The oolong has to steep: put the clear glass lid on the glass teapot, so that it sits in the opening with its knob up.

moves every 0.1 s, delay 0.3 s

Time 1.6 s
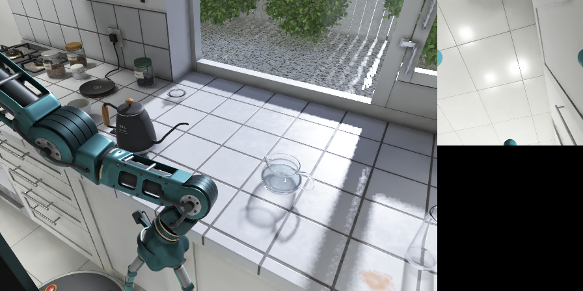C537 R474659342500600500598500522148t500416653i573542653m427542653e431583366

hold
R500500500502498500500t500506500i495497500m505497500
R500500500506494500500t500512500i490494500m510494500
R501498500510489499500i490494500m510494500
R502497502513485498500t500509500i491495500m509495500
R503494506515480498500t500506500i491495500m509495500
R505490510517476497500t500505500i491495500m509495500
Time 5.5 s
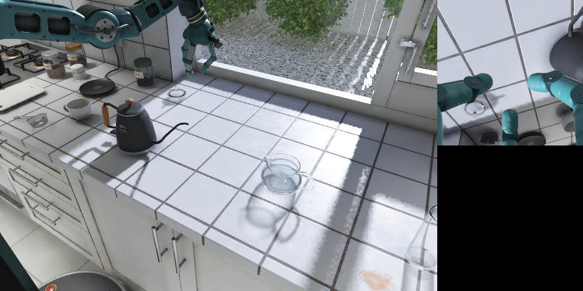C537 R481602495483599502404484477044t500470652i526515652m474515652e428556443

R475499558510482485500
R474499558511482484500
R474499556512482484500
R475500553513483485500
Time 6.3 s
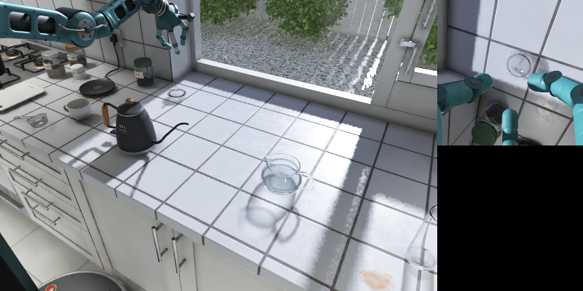C537 R461601543518594530430533437044t500470652i526515652m474515652e408560457

R494500512506495496500
hold
R500500501
hold
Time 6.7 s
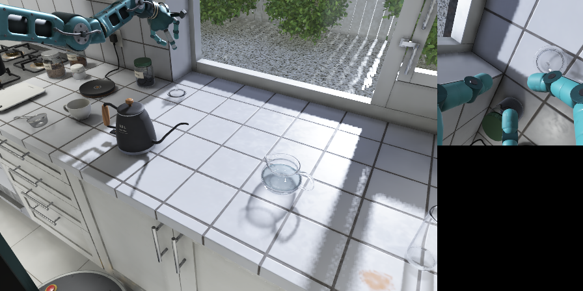C537 R456601555524586545445550433044t500470652i526515652m474515652e404563458

hold
R501502499
R500507499e500507500
R500514499e500515500
R500520500e500520500
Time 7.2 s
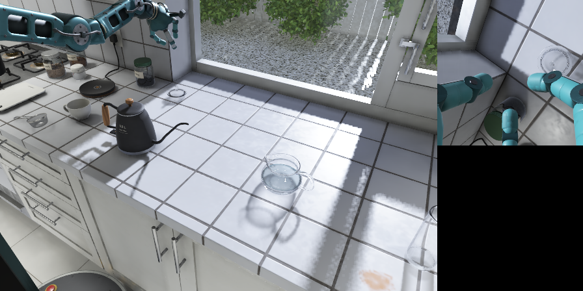C537 R455601555524586546446551433044t500470652i526515652m474515652e403563458

R500525501e500521500
R500526500e500522500
R500523500e500522500
R500522500e500522500
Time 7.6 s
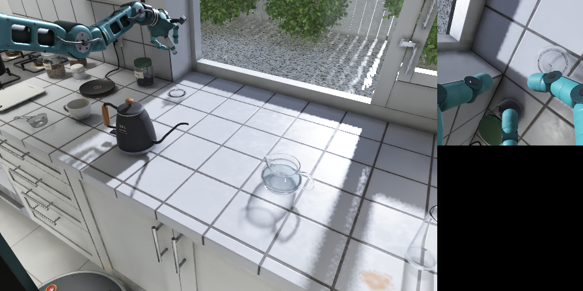C537 R455607555524586546446551433044t500470652i526515652m474515652e403568458

R500522500e500522500
R500522500e500522500
R500521500e500522500
R500521500e500522500
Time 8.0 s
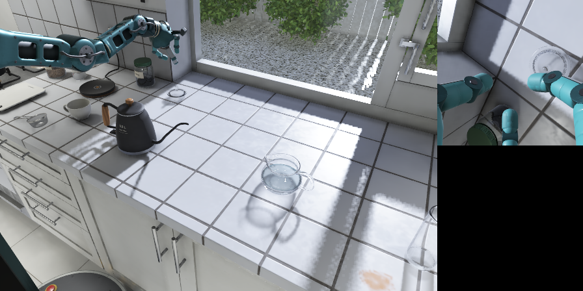C537 R455617555524586546446551433044t500470652i526515652m474515652e403577458

R500521500e500522500
R500522499e500523500
R500521499e500522500
R500520500e500521500
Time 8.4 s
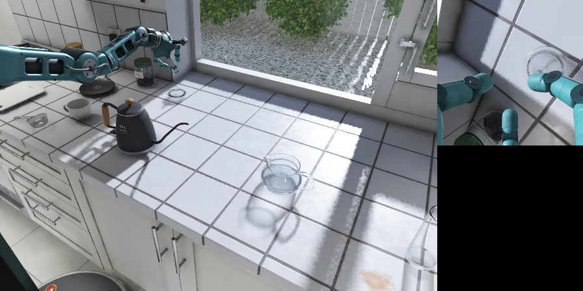C537 R455626555524586546446551433044t500470652i526515652m474515652e403586458

R500517500e500521501
R500511500e500516500
Re500507500
hold
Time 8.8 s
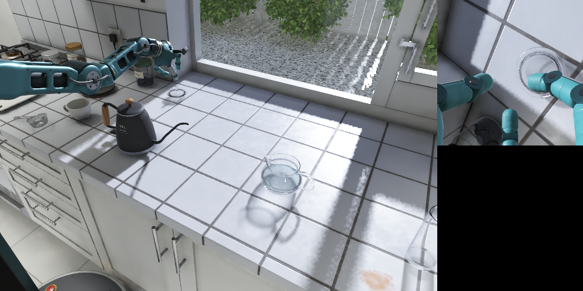C537 R455635555524586546446551433044t500470652i526515652m474515652e403595458

hold
hold
hold
R501507499t500504500i497498500m503498500
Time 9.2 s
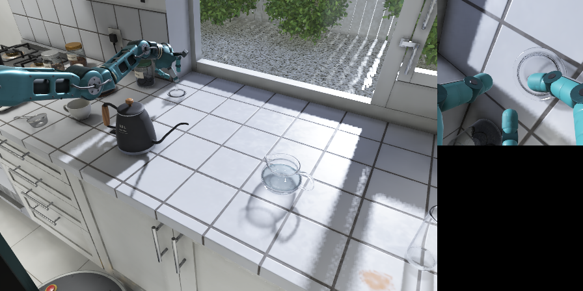C537 R455636555524586546446551433044t500470652i526515652m474515652e403599458

R502514498
R503521496t500504500i496498500m504498500
R503523497t500504500i496498500m504498500
R502523498t500504500i496498500m504498500
R501519499t500504500i496498500m504498500
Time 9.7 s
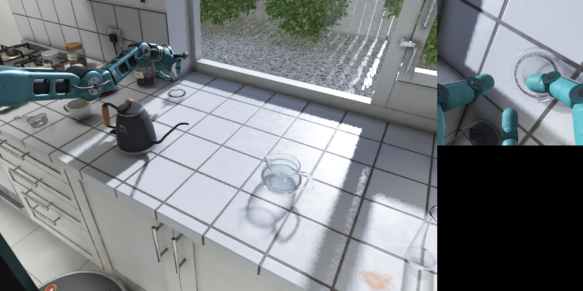C537 R456639555523586546446551433039t500473652i524514652m476514652e403600458

R500514499t500504500i496498500m504498500
R500509499t500504500i496498500m504498500
R500504500t500504500i497498500m504498500
R499503500t500504500i497499501m504498500
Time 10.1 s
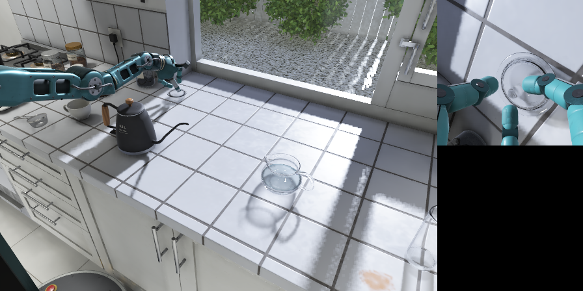C537 R457648554524586546446551433030t500477652i520512652m480512652e404599457

Rt500504500i498499501m504498500
Rt500504500i498499501m504498500
Rt500504500i498499501m504498500
Rt500500501i498499501m501500500
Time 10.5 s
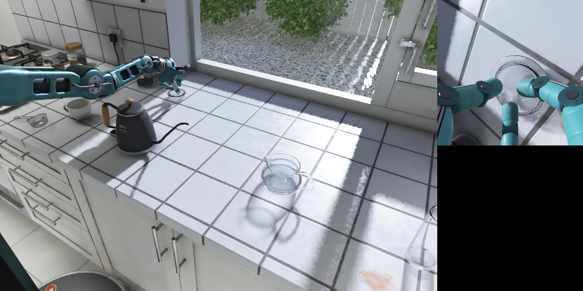C537 R457650554524586546446551433019t500482652i515508651m484509652e404598458

Rt500499500i497498501
Ri497498500m500500499
Ri496498500
Ri497498501
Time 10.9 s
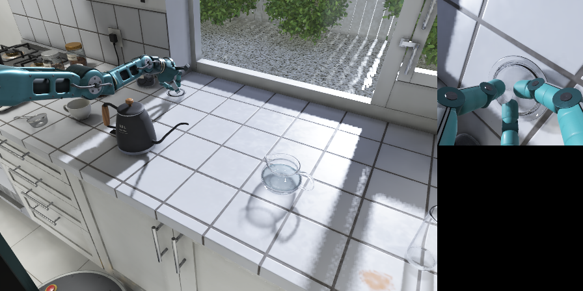C537 R457650554524586546446551433013t500485653i511506652m486508653e404599458

Ri497498501
Ri497498501
Rt500505498i497498498m504498498
Rt500507497i496498496m506496497
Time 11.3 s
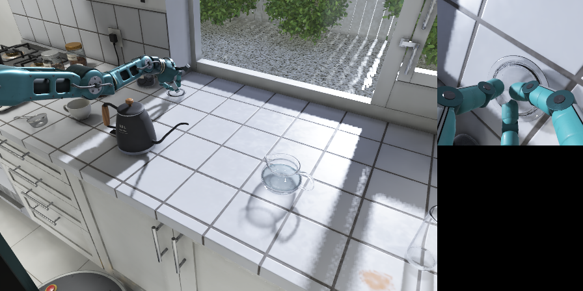C537 R457650554524586546446551433010t500483653i506504652m486508652e404599458

hold
Rt500506497i496497496m506496497
Rt500507497i495497497m507496497
Ri495496497m508495496
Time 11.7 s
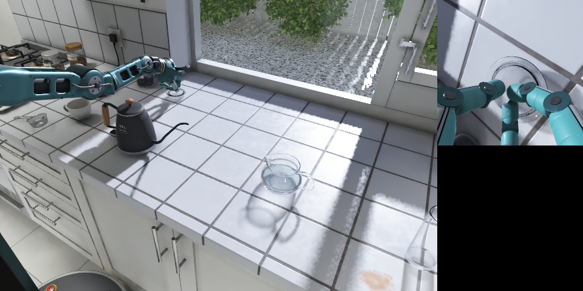C537 R457651554524586546446551433007t500485652i505503651m487507651e404599458

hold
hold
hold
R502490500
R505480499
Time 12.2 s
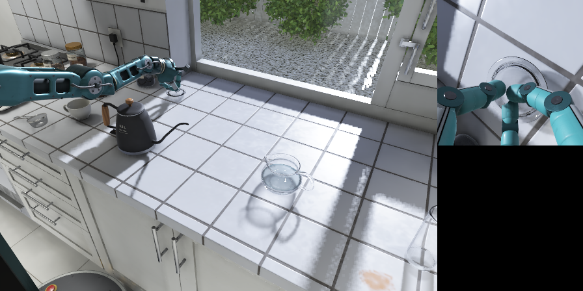C537 R456651554524586546446551433006t500485652i504502651m488507651e404599458

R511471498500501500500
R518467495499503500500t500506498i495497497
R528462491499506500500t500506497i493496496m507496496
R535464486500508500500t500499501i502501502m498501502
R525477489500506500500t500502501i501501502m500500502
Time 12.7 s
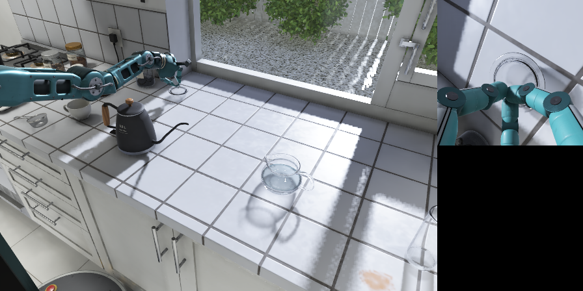C537 R459644554524586546445551433000t500489651i503502650m490506650e405599457

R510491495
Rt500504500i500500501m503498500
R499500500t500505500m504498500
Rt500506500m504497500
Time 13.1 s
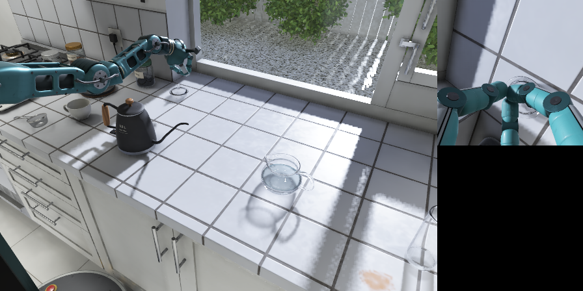C537 R470631549528586543440551438003t500488652i504502651m489506652e410593457

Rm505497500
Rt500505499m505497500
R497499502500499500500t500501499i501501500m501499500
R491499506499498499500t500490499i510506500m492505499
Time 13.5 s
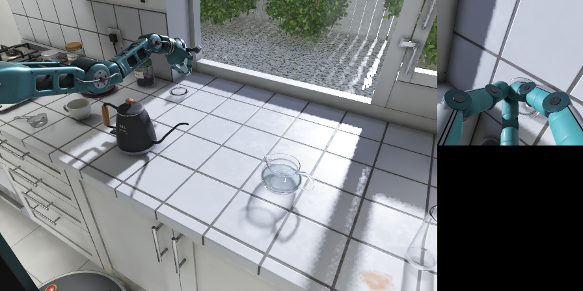C537 R470630549528586543440550438001t500491654i505503653m491505653e410594457

R485498512498496498500t500484499i518510499m484509498
R481497515497495497500t500481498i518511499m482510498
R480496515497495496500t500486499
R481497514497496497500m493504500
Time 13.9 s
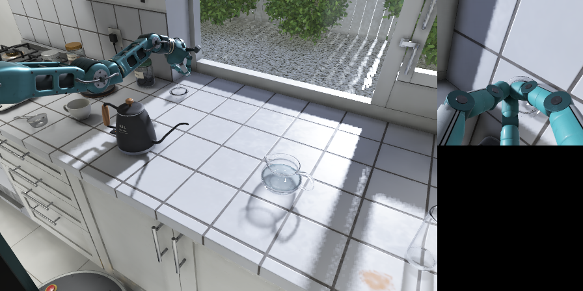C537 R469630550528586543441550437003t500490654i508505653m491505654e409593457

R485498511498497498500
R490498508499497499500
R495500504499498499500
hold
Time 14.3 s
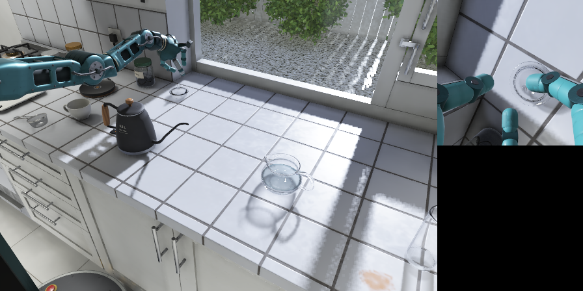C537 R461629556529587541447550431042t500471652i525514652m475515652e406588461

hold
hold
R500502499
R500507499e500509499
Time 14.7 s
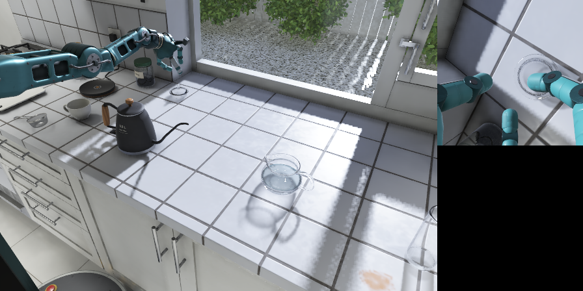C537 R458629558529587540450550429044t500470652i526515652m474515652e404584463

R500515500e500516500
R500521500e500521500
R500522501e500521500
R500519500e500521500
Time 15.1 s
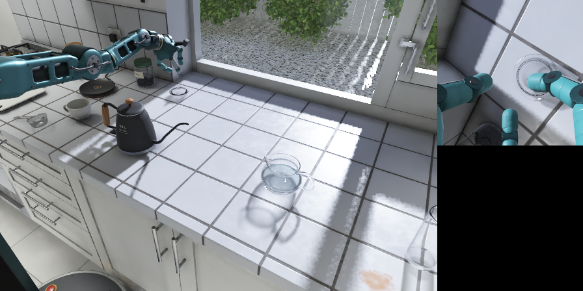C537 R458631558529587540450550429044t500470652i526515652m474515652e404586463

R500511500e500514500
hold
hold
hold
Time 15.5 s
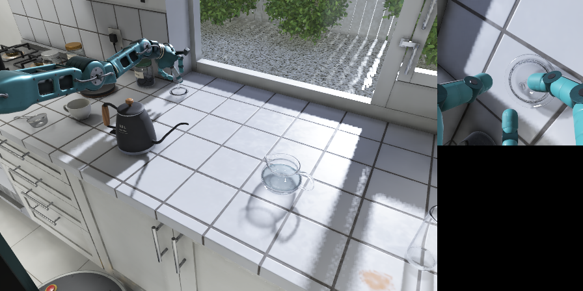C537 R458639558529587540450550429044t500470652i526515652m474515652e404594463

hold
R500502500
R500507500501499500500t500505500i496498500m504498500
R500512500
R500517499501498499500t500505500i496498500m504498500
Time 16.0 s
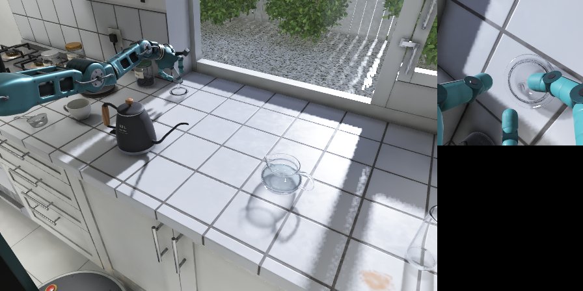C537 R458639558529587541450550429044t500470652i526515652m474515652e404596463

R500516500502497499500t500505500i496498500m504498500
R500516499502498499500t500505500i496498500m504498500
R500512499502499499500t500505500i496498500m504498500
R500509500501499499500t500505500i496498500m504498500
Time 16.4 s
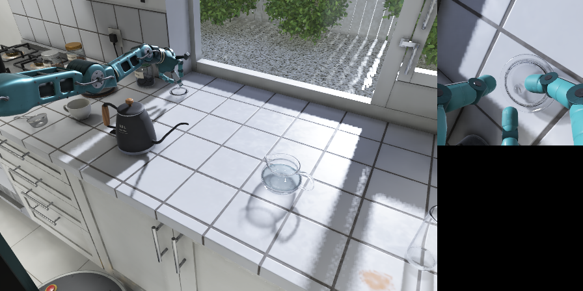C537 R458644558529586542451551429036t500475652i523513652m477513652e405597462

R500507500t500505500i496498500m504498500
R500504500501499500500t500505500i496498500m504498500
R500504500t500505500i496498500m504498500
Rt500505500i496498500m504498500
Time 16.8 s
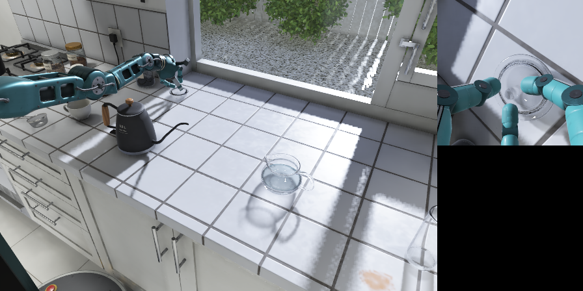C537 R458649558529585545454553429025t500480652i519511652m481511652e405600461

R500504500t500505500i497498500m504498500
R499504500500500500500t500499500i496498501m504497500
Rm504497500
Rt500499499i497498501m500500499
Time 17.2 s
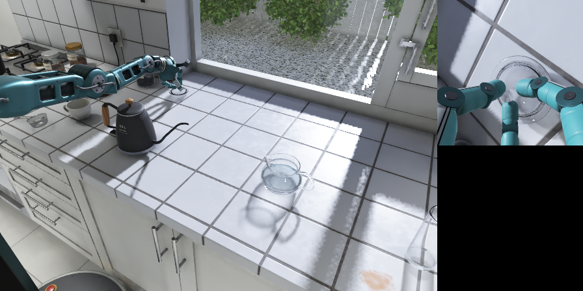C537 R458650558529584546455554429015t500486653i514508652m486508652e405599461

R500503499t500507498i497498498m505497497
R499503498498500501500t500511496i492496495m510494494
R498503496496501502500t500514494i489494492m515492492
R496502492494502504500i488493492
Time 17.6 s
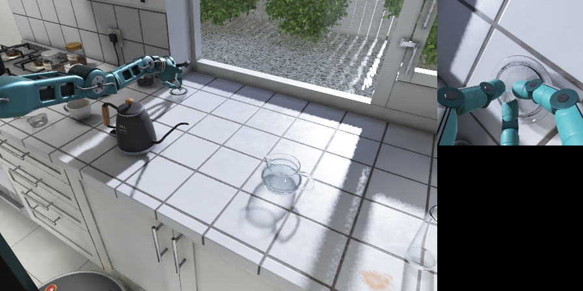C537 R458650558529584546455554429011t500485653i510506653m488507653e405600461

R494501489492503506500i489494493
R492501486490503507500i489494493
R492501486489503507500
R493502487491503506500
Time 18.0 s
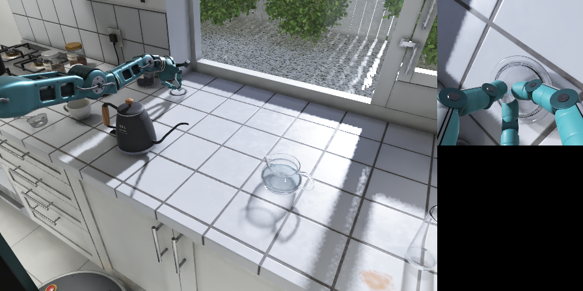C537 R458650557527586542452550428008t500487653i509505651m489506652e405601461

R495502490493502504500
R497502494
R498502497498501501500
R499502499
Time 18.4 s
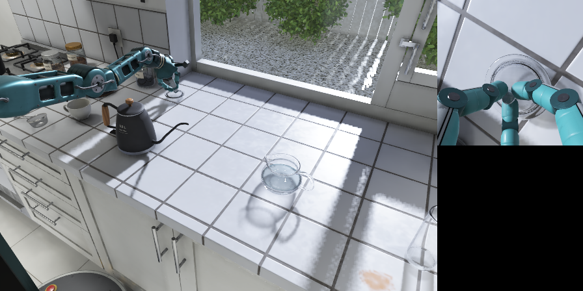C537 R455650551521593530445536424007t500488652i509505651m489506652e404600462

Ri488494493m514493492
Ri488495493m514493492
R500500500i488495493m514494492
R501492500i488495493m514494492
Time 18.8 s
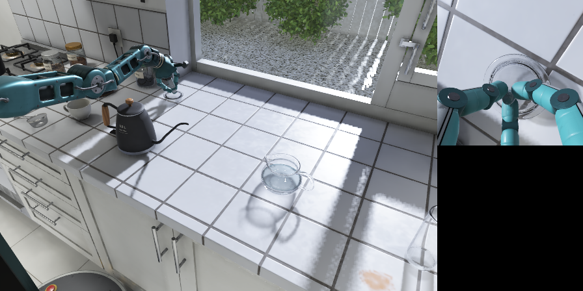C537 R454650550520594526444533424007t500488652i509505651m489506652e404600462

R502482500i488495493m515494492
R504469499500501500500i488495493m515494492
R507460497500502500500i488495494m515494492
R515454492500505501500i488495494m515494492
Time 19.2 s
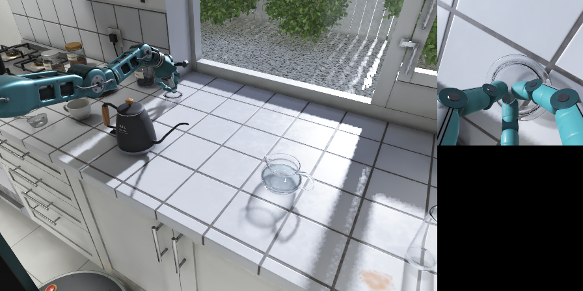C537 R454649550519595526444532424007t500488652i509505651m489506652e404600462

R524454487500508501500i488496494m515494492
R535459480500510501500i488495493m515495492
R541469475500510501500i488496493m515495492
R545480469499509500500i488496493m515495492
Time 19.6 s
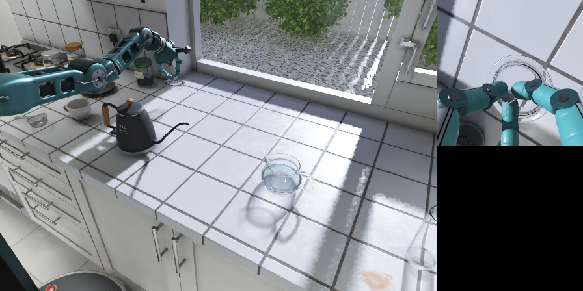C537 R458633548520595525440532427008t500488652i509505652m489506652e406596462

R545487466499509500500i488496494m515495492
R544492464499509500500i488496494m515495492
R544494463500509501500i488496494m515495492
R543497461500509501500i488496494m515495492
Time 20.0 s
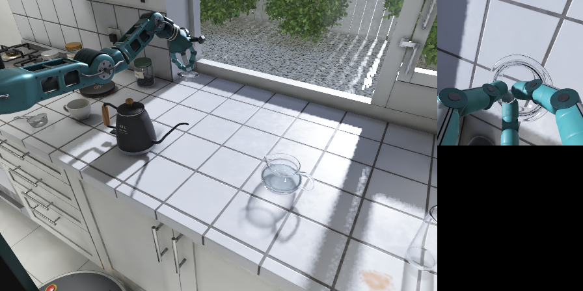C537 R475621537522595522430531435007t500488652i509505651m489506652e414588460

R543499459500510500500i488496493m515495491
R541501458499510500500i488496493m515495491
R539501457499509501500i488496494m515496492
R538500456499509501500i488496493m515496492
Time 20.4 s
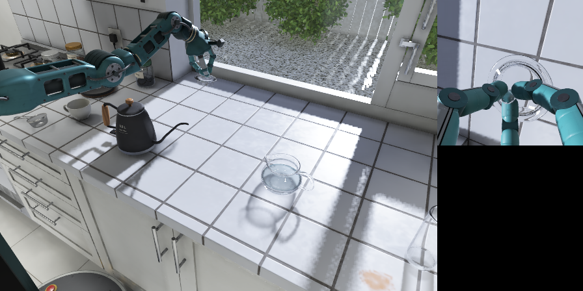C537 R493619521524595519422530445008t500488652i509505651m489506652e423587453

R537501455499509500500i488496493m515496492
R535500454500510500500i488496493m516496492
R534501452500510500500i488497493m516496492
R532500452500509500500i488497494m516496492
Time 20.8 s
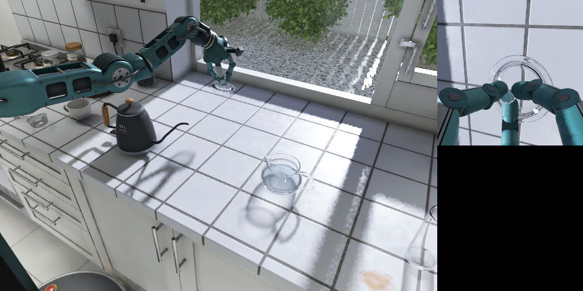C537 R509620504525596514415529456007t500488652i509505651m489506652e431586446

R531500451499509501500i487497494m516496492
R529500450499509501500i487497494m516496492
R528499449499509500500i487497494m516496492
R525500448499509500500i487497493m516496492
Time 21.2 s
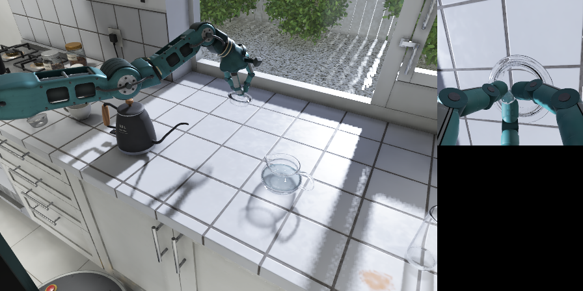C537 R523620484526596511410529467007t500488652i509505651m489506652e438587437

R524499447500510500500i487497493m516496492
R522500446500510501500i487497493m516496492
R520501445499509501500i487497494m516496492
R518501445499509500500i487497494m516496492
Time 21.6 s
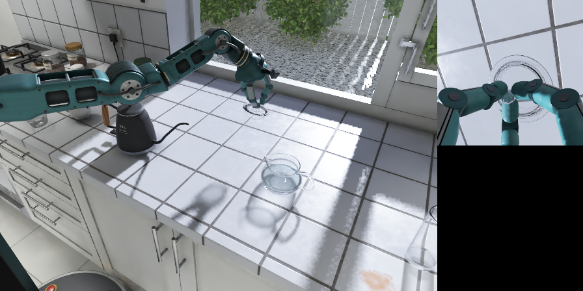C537 R534620463527596506406527479007t500488652i509505651m489506652e444585428

R516504445499509500500i487497494m516496492
R513507447500509501500i487497494m516497492
R511508449500509501500i487497494m516497492
R508510456500507500500i487497494m516497492
